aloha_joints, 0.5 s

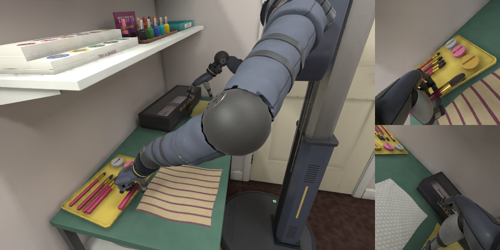R joints -13 16 -8 136 9 -82 9, 385 -192 613, 0 0 -100, 99 16 0, 96, tips 15 -12 123, 21 106 124, 4 106 125, -13 107 122, -28 104 102. L joints 46 64 -88 92 21 -25 66, 506 358 497, 4 0 -100, -99 12 -4, 5, tips 18 -33 106, 18 -61 108, 6 -44 64, -10 -42 57, -22 -41 53. Torso joints 829. Base. Camera 184 770 1021, 24 -83 -50, -97 -25 -6
[0.804, 1.121, -1.541, 1.610, 0.362, -0.445, 1.144, 0.05, 0.018, -0.033, 0.106, 0.018, -0.061, 0.108, 0.006, -0.044, 0.064, -0.010, -0.042, 0.057, -0.022, -0.041, 0.053, -0.228, 0.287, -0.147, 2.365, 0.164, -1.434, 0.163, 1.00, 0.015, -0.012, 0.123, 0.021, 0.106, 0.124, 0.004, 0.106, 0.125, -0.013, 0.107, 0.122, -0.028, 0.104, 0.102, 0.829, 0.000, 0.000, 0.000]

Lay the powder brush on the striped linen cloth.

[0.608, 1.173, -1.427, 1.825, 0.103, -0.614, 1.377, 0.00, 0.018, -0.035, 0.105, 0.018, -0.058, 0.106, 0.006, -0.045, 0.065, -0.011, -0.043, 0.057, -0.021, -0.041, 0.052, -0.229, 0.287, -0.148, 2.366, 0.164, -1.433, 0.163, 1.00, 0.015, -0.012, 0.123, 0.021, 0.106, 0.124, 0.004, 0.106, 0.125, -0.013, 0.107, 0.122, -0.028, 0.104, 0.102, 0.829, 0.000, 0.000, 0.000]
